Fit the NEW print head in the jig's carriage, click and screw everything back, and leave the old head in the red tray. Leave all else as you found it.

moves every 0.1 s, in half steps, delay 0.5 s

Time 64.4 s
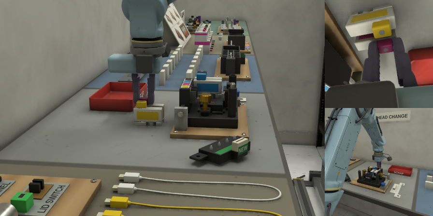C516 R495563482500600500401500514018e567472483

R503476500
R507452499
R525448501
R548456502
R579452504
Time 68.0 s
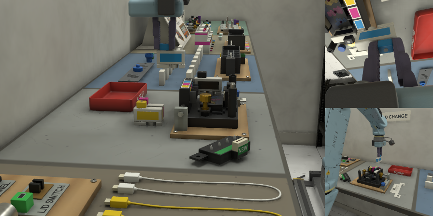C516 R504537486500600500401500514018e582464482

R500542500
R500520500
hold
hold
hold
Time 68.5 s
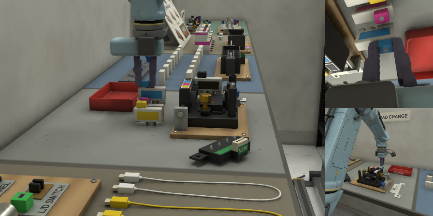C516 R496558488500600500401500514018e569471484

R501502499500500500511
hold
hold
hold
R503484500
R504460499
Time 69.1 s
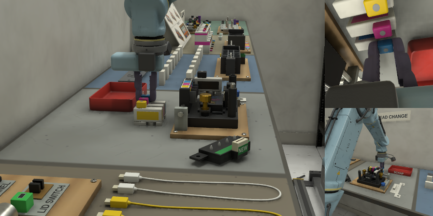C516 R496563488500600500401500514018e567472484

R516448499
R533452500
R561454502
R592448503
R606446504
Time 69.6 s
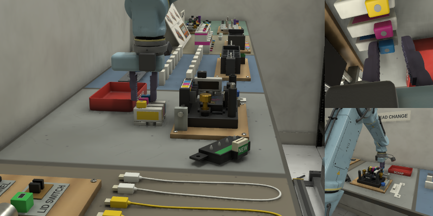C516 R496562487500600500401500514029e568472484

R598452501
R571474501
R541506501
R517532501
R504542502
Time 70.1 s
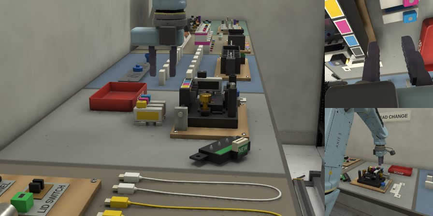C516 R510549488500600500401500514029e584463482

R499536501
R496524501
R496508498500500500471
R497502500
hold
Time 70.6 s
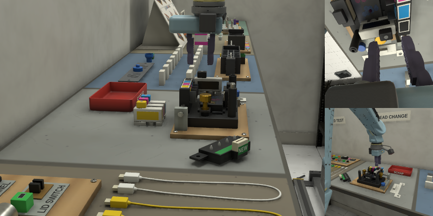C516 R526545488500600500401500514029e599458479

hold
hold
hold
hold
hold
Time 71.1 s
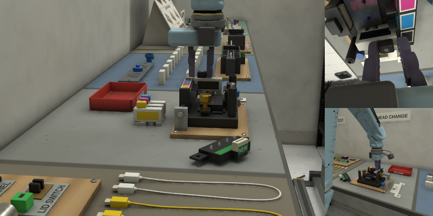C516 R525551488500600500401500514019e596459480

R500486500
R500468500
R500444500
R497430500
R490444501
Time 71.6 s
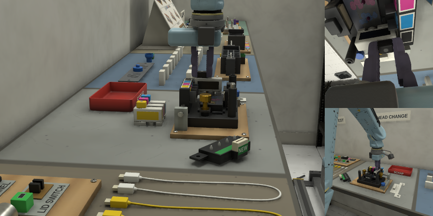C516 R525551488500600500401500514018e596459480

R474470504
R443496511
R414512518
R400524520
R406532518
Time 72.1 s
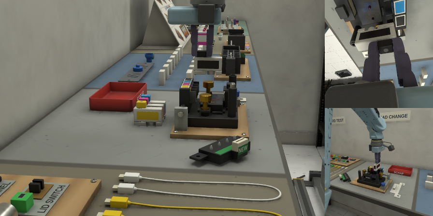C516 R525538489500600500401500514018e600458479

R429554513
R454576509
R479584503
R494582500
R501564499
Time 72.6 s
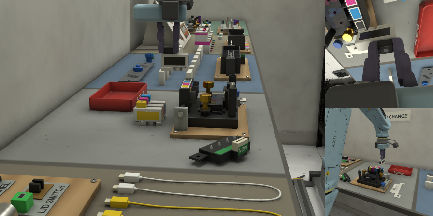C516 R506539492501600500401501514018e585463483

R503542500
R500520500
hold
hold
R500502500500500500511
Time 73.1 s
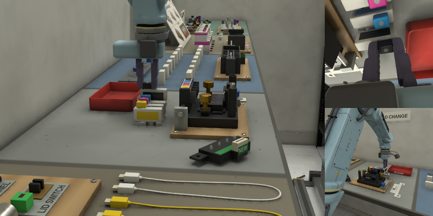C516 R497561494500600500401500514018e569471487

hold
R503500500
hold
R500494500
R501474499
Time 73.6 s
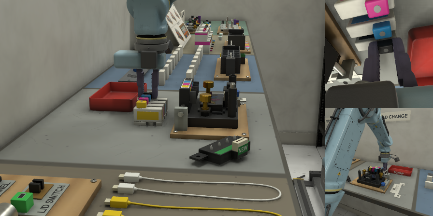C516 R497563494500600500401500514018e568472487

R506450497
R520444493
R539454486500500500495
R571466474
R598474462
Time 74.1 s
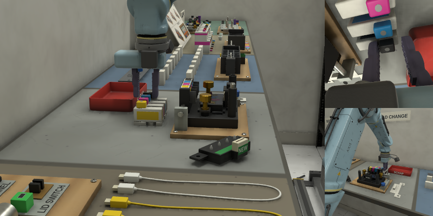C516 R497562494500600500401500514029e568472487

R611476456
R613478455
R605480459
R590486465
R559504476
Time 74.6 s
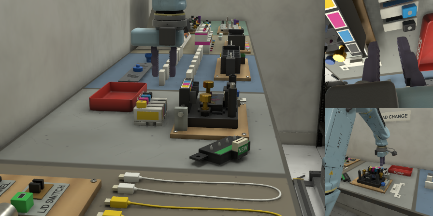C516 R509550489500600500401500514024e580465484

R530524489
R509540498
R501542499
R497530500
R496514501500500500476
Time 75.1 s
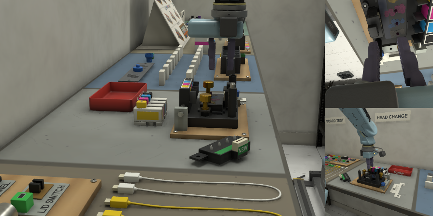C516 R537546479499600500401499514024e607457476

hold
R497500500
hold
hold
hold
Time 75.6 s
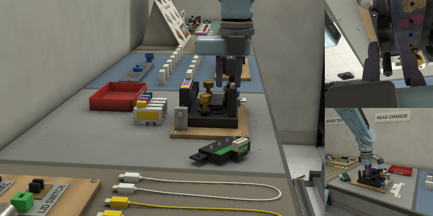C516 R538554478500600500401500514024e606457476

hold
hold
R500484500
R500466500
R500444500
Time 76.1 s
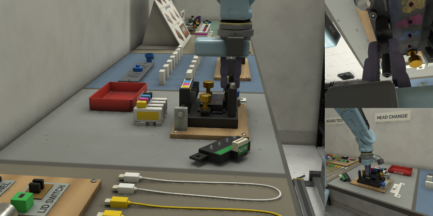C516 R538554478500600500401500514013e605457476

R499432501
R488444511
R475472523
R448490544
R426496564
R414500575
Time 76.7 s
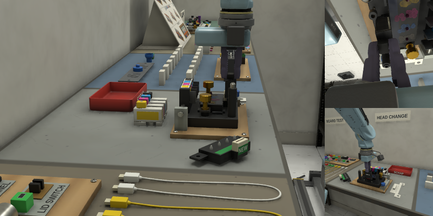C516 R538548478500600500401500514013e609456475

R412500579
R415504576
R424516568500500500500
R442540549
R465564529
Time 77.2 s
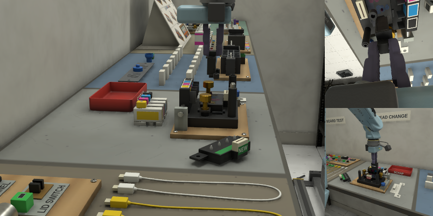C516 R527539487500600500401500514013e602457478

R485580513
R496584504
R500566500
R501540499
R501520499
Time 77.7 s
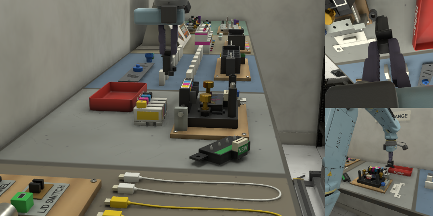C516 R506543506501600500401501514013e581465488

hold
hold
R500502500500500500511
R501502499
hold
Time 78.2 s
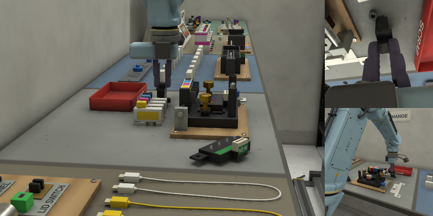C516 R504561507500600500401500514013e573470491

hold
R500484500
R503458500
R506446492500516500500
R509454481500542500500
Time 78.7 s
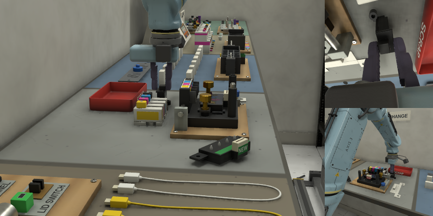C516 R504562507500600500401500514024e573470491

R510468469500568500503
R513482464500584500500
R513492461500592500500
R515494460500594500500
R513492461499592499500
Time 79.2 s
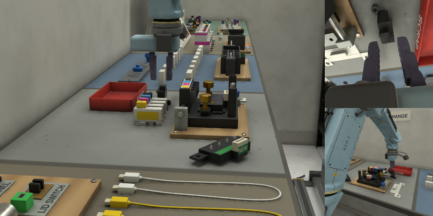C516 R505555507500600500402500519024e576468490

R513492458499592499500
R512492460500592500500
R515492460500592500500
R513494461500592500500
R513492461500592500500
